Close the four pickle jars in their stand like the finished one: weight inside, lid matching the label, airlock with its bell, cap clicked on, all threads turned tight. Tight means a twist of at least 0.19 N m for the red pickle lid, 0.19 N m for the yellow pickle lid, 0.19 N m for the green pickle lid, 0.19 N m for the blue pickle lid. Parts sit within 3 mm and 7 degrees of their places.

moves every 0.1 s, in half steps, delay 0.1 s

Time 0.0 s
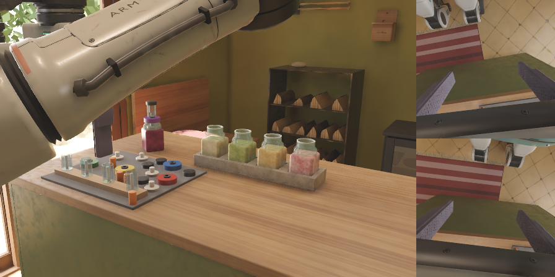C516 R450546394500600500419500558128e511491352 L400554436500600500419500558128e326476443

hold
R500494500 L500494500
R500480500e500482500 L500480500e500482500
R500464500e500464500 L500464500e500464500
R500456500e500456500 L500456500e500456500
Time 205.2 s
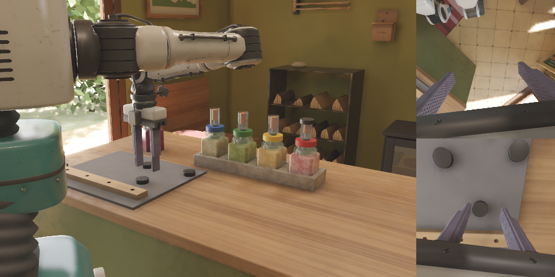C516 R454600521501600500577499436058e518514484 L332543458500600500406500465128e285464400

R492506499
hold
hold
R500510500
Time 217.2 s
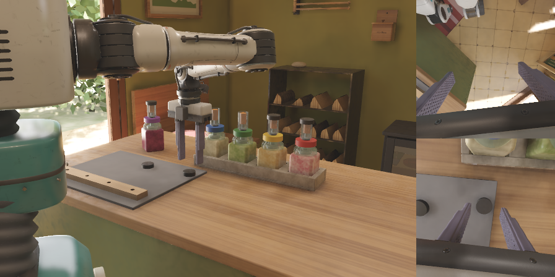C516 R485600536500600500580500440058e525516475 L333543458500600500406500465128e285464400

hold
hold
hold
R500510500
R500522500
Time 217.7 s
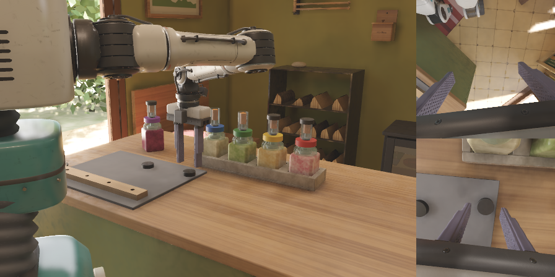C516 R484602536500600500580500440058e524516475 L333543458500600500406500465128e285464400

R500530500
R500532500
R500526500
R500514500
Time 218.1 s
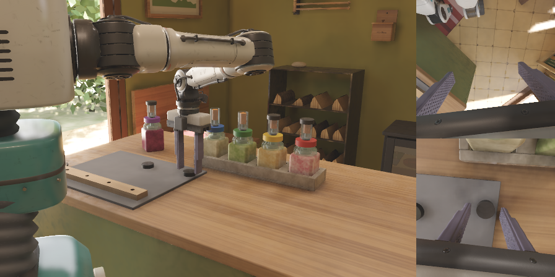C516 R484608536500600500580500440058e524517476 L333543458500600500406500465128e285464400

R500506500
hold
hold
R500500500500500500474
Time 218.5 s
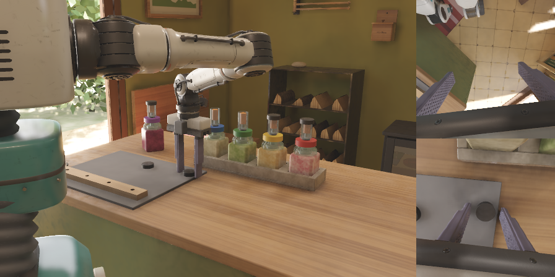C516 R484610536500600500580500440058e523517477 L333543458500600500406500465128e285464400

hold
hold
hold
hold
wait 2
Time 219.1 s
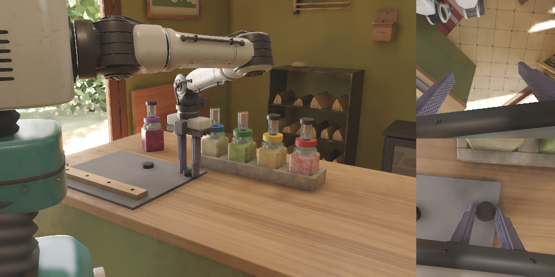C516 R484610536500600500580500440038e523517477 L333543458500600500406500465128e285464400

hold
R504476501
R509448503
R519422507
R530408511498502499500
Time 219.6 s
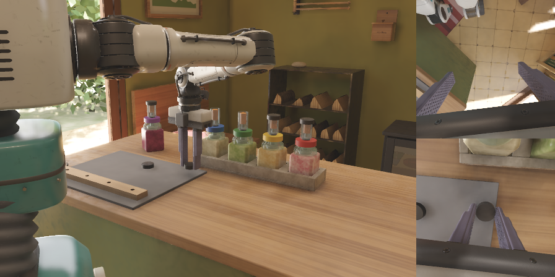C516 R486602537500600501580500440038e524516475 L333543458500600500406500465128e285464400

R539404516
R546404519
R553408519500502500500
R558412521
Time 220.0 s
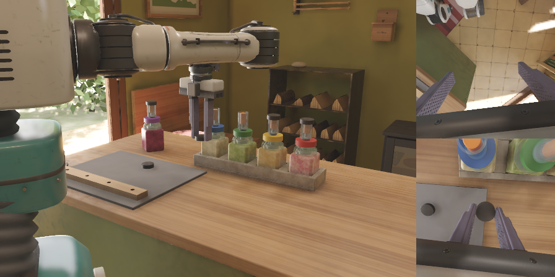C516 R495581540500600500579500439038e526513472 L333543458500600500406500465128e285464400

R565418526
R571426528498502499500
R578438531
R583452534501502498500
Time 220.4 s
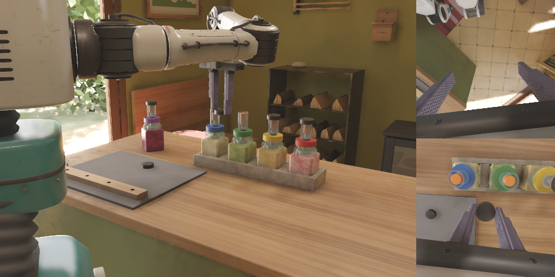C516 R510563546499600499578500438038e526511473 L333543458500600500406500465128e285464400

R574476531
R559498524
R534506512
R511504504
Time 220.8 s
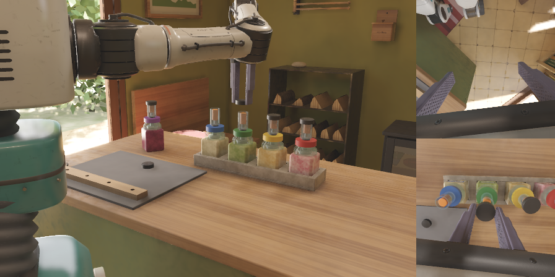C516 R524559551499600500578501437038e522510479 L333543458500600500406500465128e285464400

hold
hold
R496508499510502491500
R493516495521502482500
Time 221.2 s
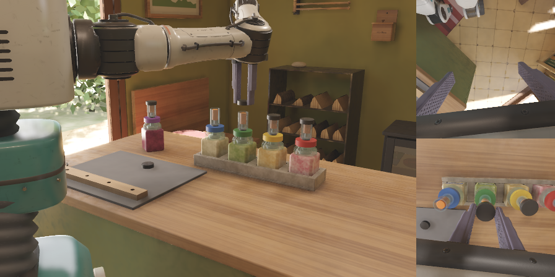C516 R525559552501600501578500437038e522510479 L333543458500600500406500465128e285464400

R494518494526500482500
R497518497523500483500
R499516502521500484500
R501514504517498487500
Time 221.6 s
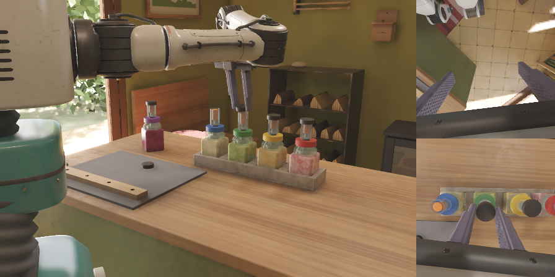C516 R524563551516597519577500436038e529511467 L333543458500600500406500465128e285464400

R503508503509500493500
R503502503503500497500
hold
R501500503
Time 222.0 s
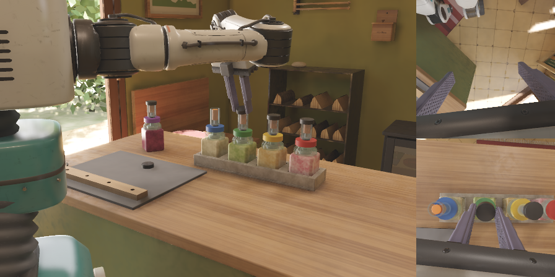C516 R524565552521595525578500437038e531511463 L333543458500600500406500465128e285464400

R501500503497500503500
R501502503494500506500
R501502503488500510500
R502502501482500515500
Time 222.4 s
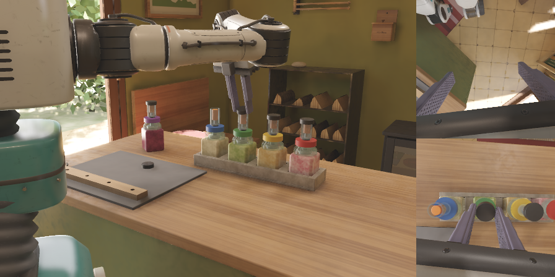C516 R525565552518596522578500437038e530511464 L333543458500600500406500465128e285464400

R500502500479500516500
R500502500480500514500
R500502500483500513500
R498504499485500512500e480492531 Le502500501
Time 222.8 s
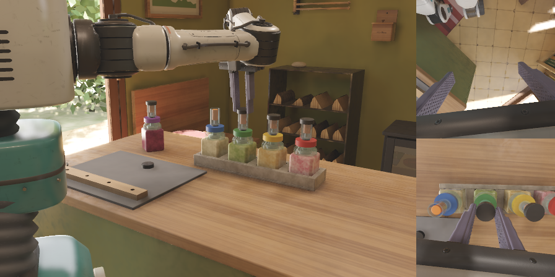C516 R525565552506600507578500437038e526512473 L333543458500600500406500465128e285464400

R498504499490500509500
R500502500494500504500
hold
hold
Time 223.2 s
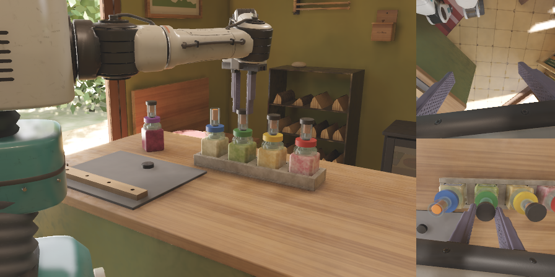C516 R524566552500600500578500437038e523511478 L333543458500600500406500465128e286464400

hold
R501502498
R500506500500500500510
hold
hold
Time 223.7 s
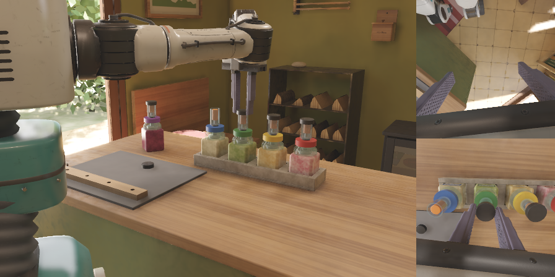C516 R525567552500600500578500437038e523511478 L333543458500600500406500465128e286464400

R500500500
hold
hold
R500496500
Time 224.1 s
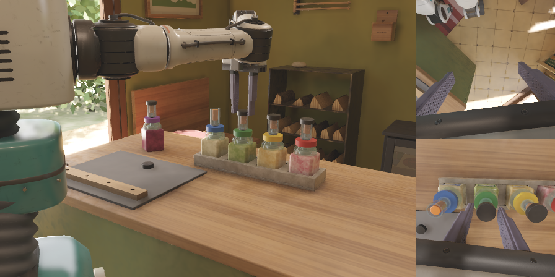C516 R525567552500600500578500437048e523511478 L333543458500600500406500465128e286464400

R500482500
R500468500
R500474500
hold
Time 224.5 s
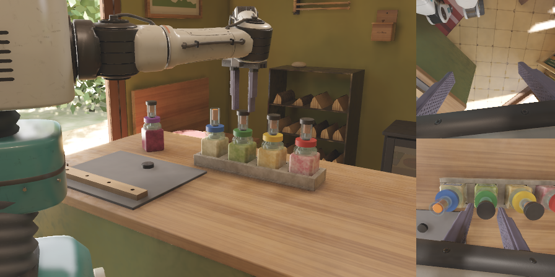C516 R525563552500600500578500437048e522510478 L333543458500600500406500465128e286464400

hold
R500502500500500500468
hold
hold
hold
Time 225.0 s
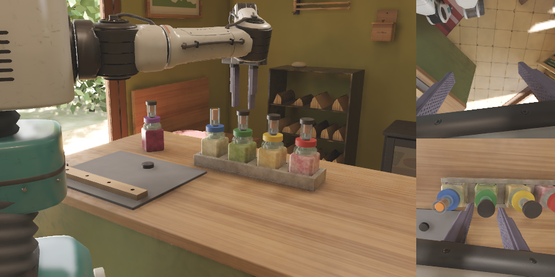C516 R525562552500600500578500437048e522510479 L333543458500600500406500465128e286464400

hold
hold
R500502500
R500512500
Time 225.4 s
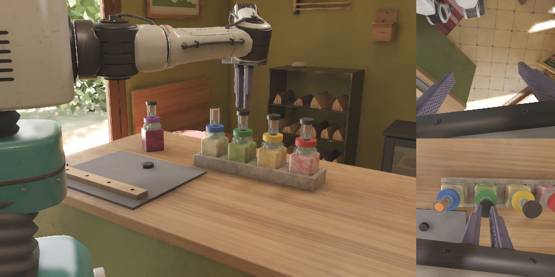C516 R525562552500600500578500437016e522510479 L333543458500600500406500465128e286464400

R500522500
R500524500
R500522500
R502530501
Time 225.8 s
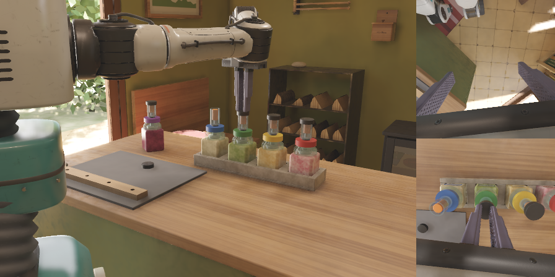C516 R525564552500600501578500437016e523510478 L332542458500600500406500465128e286464400

R502536501
hold
hold
hold
R502510501
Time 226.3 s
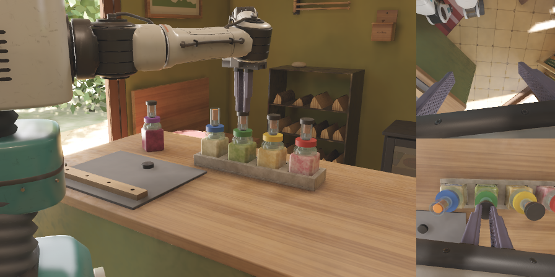C516 R524564552500600501578500437016e523511478 L332543457500600500406500465128e285464400

R496486501497500501540
R464462500499500502540
R428450499500498500540
R406480500500498500540
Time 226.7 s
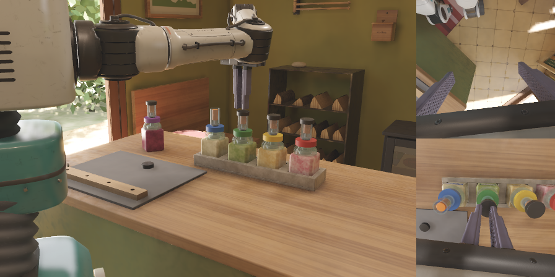C516 R522561552500600500578500437016e522510479 L333543458500600500406500465128e286464400

R399518502500500500530
R401542502
R404552501499498502500
R406558500
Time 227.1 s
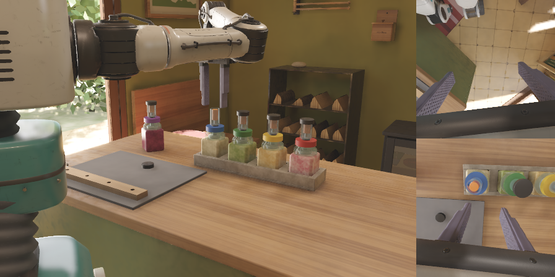C516 R500562553501600500578500437058e520511482 L333542458500600500406500465128e286464400

R410562501
R412566502500498500500e477508528
R413568500
R415568501
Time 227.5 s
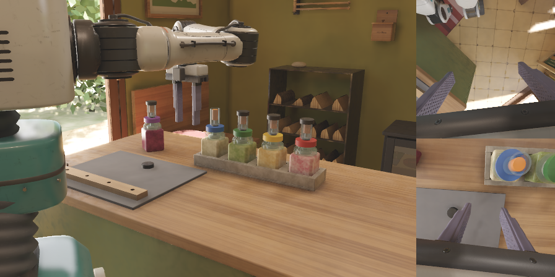C516 R480576553501600500579499439058e516513487 L333542458500600500406500465128e286464400

R416570502499498502500
R418572502
R423570502
R436560500
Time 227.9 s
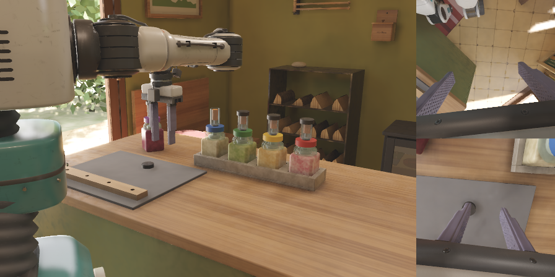C516 R461592553500600499580499439058e507518494 L333543458500600500406500465128e286464400

R451546499502498501500
R474524501
R491506501
R500500500
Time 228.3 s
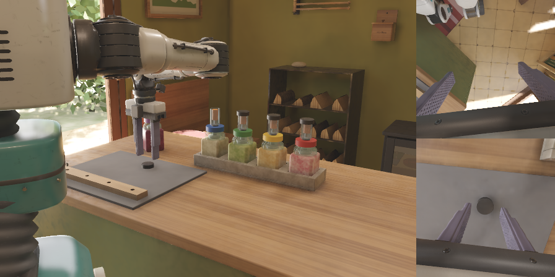C516 R451602553500600500580500440058e501522499 L333543458500600500406500465128e286464400

hold
hold
hold
R502510501
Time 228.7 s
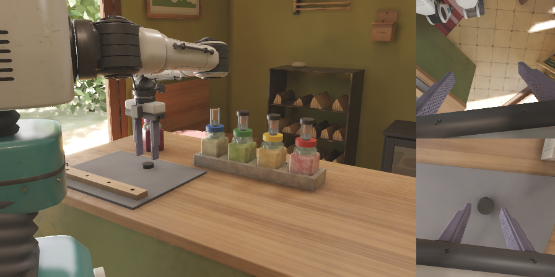C516 R451602553500600500580500440058e501522499 L333543458500600500406500465128e286464400

R502522501
R500530500
R499532502
R500526500
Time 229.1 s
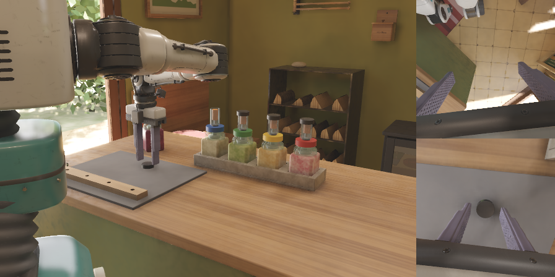C516 R451607553500600500580500440058e500524499 L333543458500600500406500465128e285464400

R500516500
R500506500
hold
R500500500500500500474
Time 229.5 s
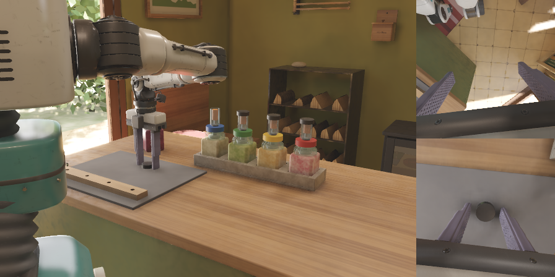C516 R451610553500600500580500440058e500525499 L333543458500600500406500465128e285464400

R500500500
hold
hold
hold
hold
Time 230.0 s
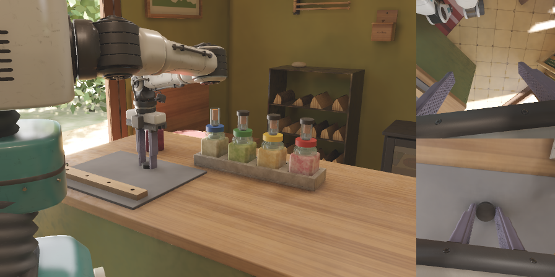C516 R451610553500600500580500440037e500525499 L333543458500600500406500465128e285464400

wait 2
R506478502
R512454502
R526432505500498500500
R542420509500496500500
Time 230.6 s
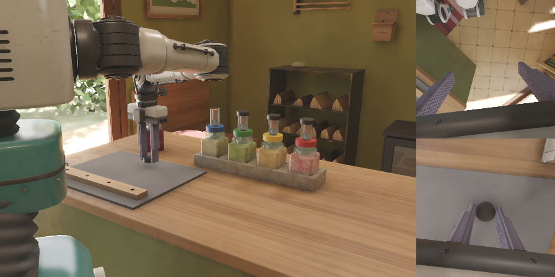C516 R453603554500600500580500440037e501523498 L333543458500600500406500465128e286464400

R551416512
R555416513498496499500
R560418515498496499500
R565422515
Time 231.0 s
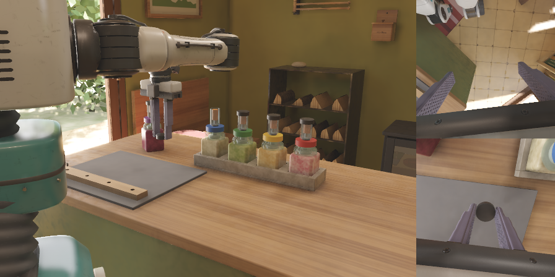C516 R464584556500600500582500443037e507517495 L333543458500600500406500465128e286464400

R569426514500498500500
R571430515500496500500e512472490 Le500500500
R575434516501496498500
R579440518501496498500
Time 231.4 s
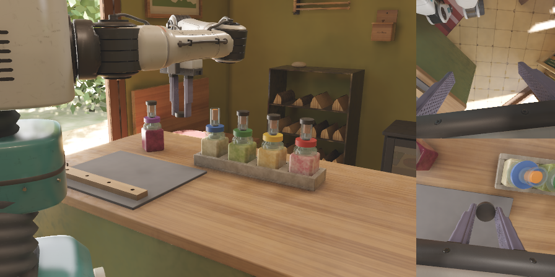C516 R480568560499600500583501445037e510512492 L333543458500600500406500465128e286464400

R584452520
R586464521500498500500
R574484518501496498500
R557500514
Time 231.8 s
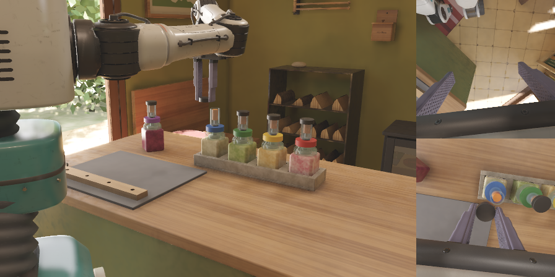C516 R498558564499600500584501447037e511508491 L333543458500600500406500465128e285464400

R531504509
R509502503
hold
hold
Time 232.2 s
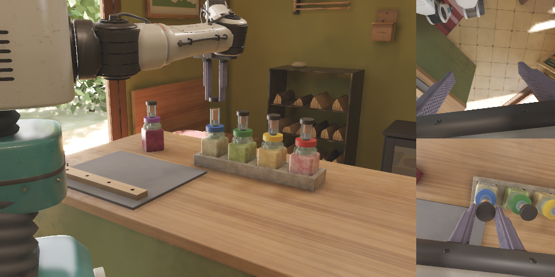C516 R504559565500600500585500448037e510508492 L333543458500600500406500465128e285464400

R499510497511500493500
R496516492522500487500
R496518492527500484500
R497518497527500484500
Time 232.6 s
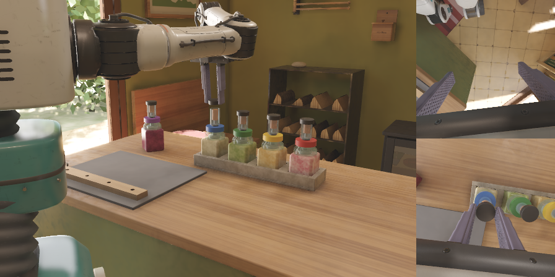C516 R503561564508599511585500447037e515509487 L333543458500600500406500465128e285464400

R499518502524500487500
R501512503519500490500
R503506503510500495500
hold
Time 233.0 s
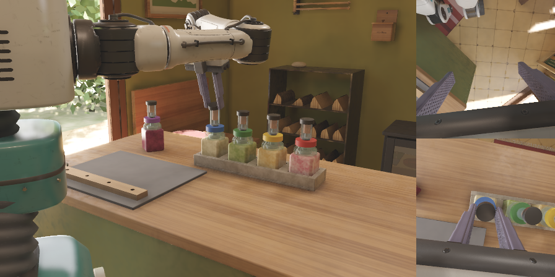C516 R503564564517595527585500447037e522511479 L333543458500600500406500465128e285464400

R501502504500500500500
hold
R501502503496500501500
R502500501492500504500
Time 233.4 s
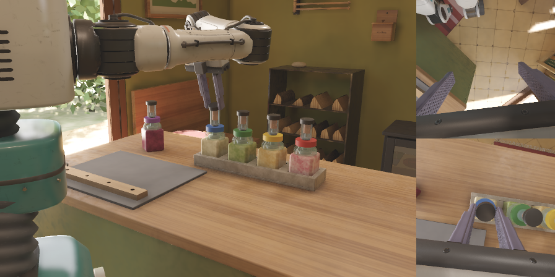C516 R504565565517595527585500447037e522511478 L333543458500600500406500465128e285464400

R501500503486500510500
R501502503481500512500
R499504502478500513500
R500504500479500511500
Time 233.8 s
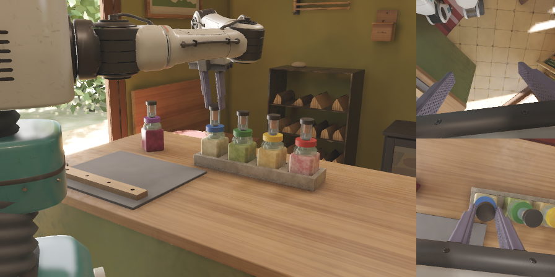C516 R504565566509598515585500447037e519511483 L333543458500600500406500465128e285464400

R501502498481500510500
R499502497484500509500
R498504499489500507500
R500504500494500504500
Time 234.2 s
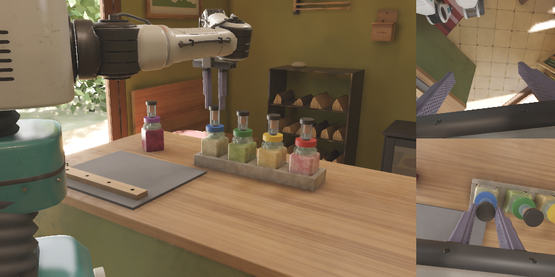C516 R504566565501600502585500447037e513510490 L333543458500600500406500465128e285464400

R501502498497500501500
hold
hold
hold
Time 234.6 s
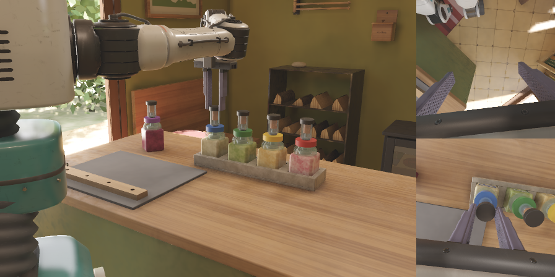C516 R504566565500600500585500447037e511510491 L333543458500600500406500465128e285464400

R500502500
R500506500500500500511
hold
hold
hold
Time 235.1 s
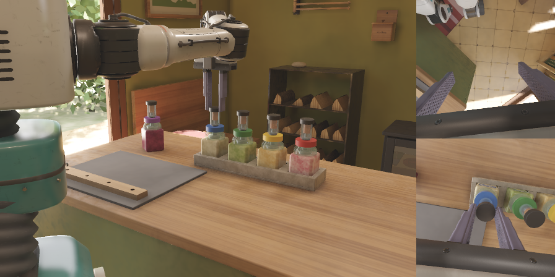C516 R504567565500600500585500447037e511510491 L333543458500600500406500465128e286464400

hold
hold
R500496500
R500480500
R500468500
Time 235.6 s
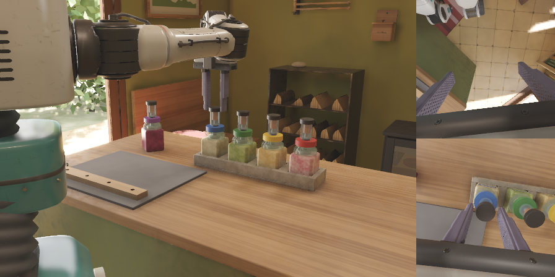C516 R504566565500600500585500447048e511510491 L333543458500600500406500465128e286464400

R500476500
hold
R499500502
R499500502500500500468
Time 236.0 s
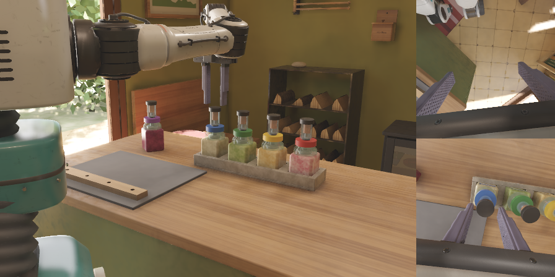C516 R504562565500600500585500447048e511509492 L333543458500600500406500465128e286464400

hold
hold
hold
hold
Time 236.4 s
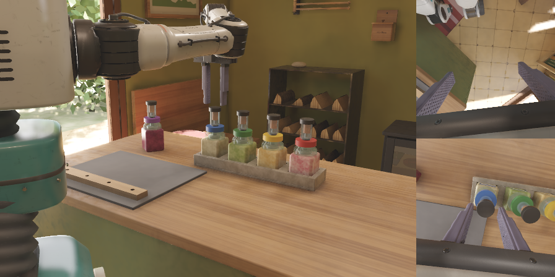C516 R504562565500600500585500447038e511509492 L333543458500600500406500465128e286464400

hold
R500502500
R500512500
R500522500
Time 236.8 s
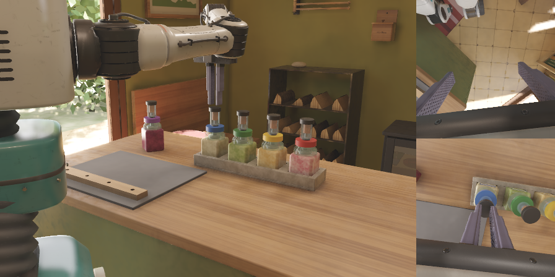C516 R504562565500600500585500447016e511509492 L333543458500600500406500465128e286464400

R501526498
R501524498
R500530500
R502536501
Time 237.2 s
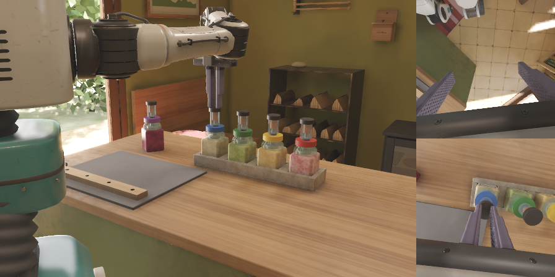C516 R503564565500600502585501447016e511510491 L332543457500600500406500465128e285464400

R501536498
hold
hold
R501516498
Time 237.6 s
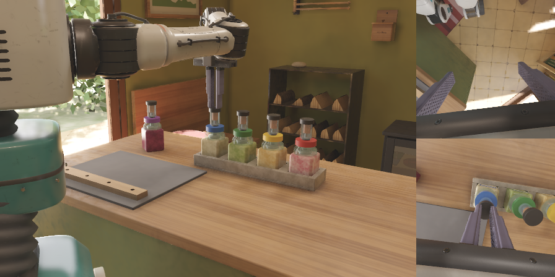C516 R504564565500600502585501447016e511510491 L332543457500600500406500465128e285464400

R499496496
R492476474
R483456447499500502540
R475454427499500502540
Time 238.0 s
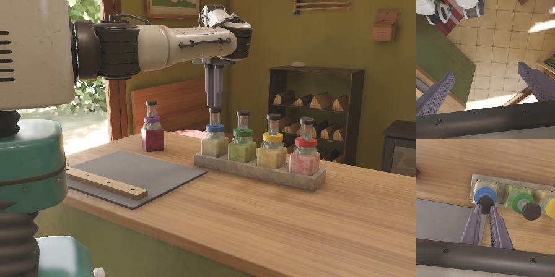C516 R502561562500600500585500447016e513510490 L333543458500600500406500465128e285464400

R472468420500500500540
R474476420500500500540
R474480425497500501540
R479486439497500501540
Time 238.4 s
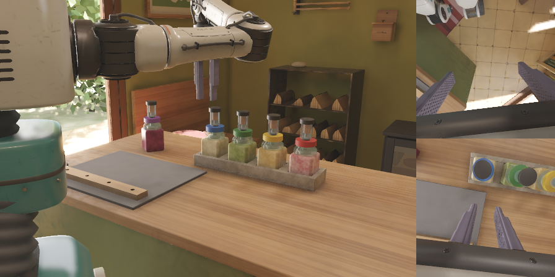C516 R497554544501600501585500447046e522510478 L333542458500600500406500465128e285464400

R485492458497500501540
R492496480497500501540
R498500495497500501540
R500500500499500502540
